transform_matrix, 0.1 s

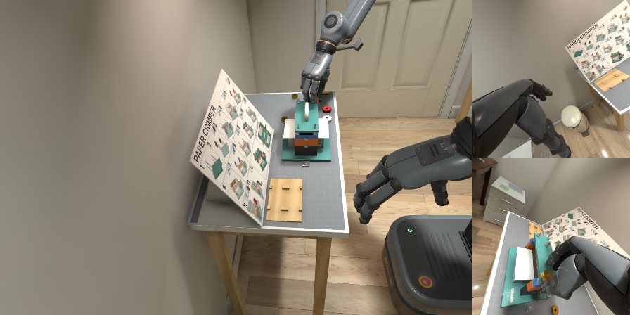R 565 -171 951, 9 11 -99, 57 81 14, 30, tips 17 23 124, 26 71 125, 6 70 125, -13 40 67. L 477 425 1160, 0 0 -100, -100 -1 0, 96, tips 17 13 122, 29 -106 123, 6 -107 125, -18 -107 121. Base. Camera 642 778 1609, 17 -70 -69, -99 -10 -14
right matrix: -0.816 0.572 0.087 0.565 0.578 0.809 0.110 -0.171 -0.007 0.140 -0.990 0.951; gripper: 0.030; thumb: 0.017 0.023 0.124; index: 0.026 0.071 0.125; middle: 0.006 0.070 0.125; ring: -0.013 0.040 0.067
left matrix: 0.012 -1.000 0.000 0.477 -1.000 -0.012 -0.003 0.425 0.003 0.000 -1.000 1.160; gripper: 0.096; thumb: 0.017 0.013 0.122; index: 0.029 -0.106 0.123; middle: 0.006 -0.107 0.125; ring: -0.018 -0.107 0.121
base: 0.000 0.000 0.000

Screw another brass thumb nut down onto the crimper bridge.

right matrix: -0.984 0.178 0.019 0.566 0.179 0.977 0.116 -0.172 0.002 0.117 -0.993 0.950; gripper: 0.031; middle: 0.006 0.069 0.125
left matrix: 0.012 -1.000 -0.002 0.479 -1.000 -0.012 -0.004 0.427 0.004 0.002 -1.000 1.159
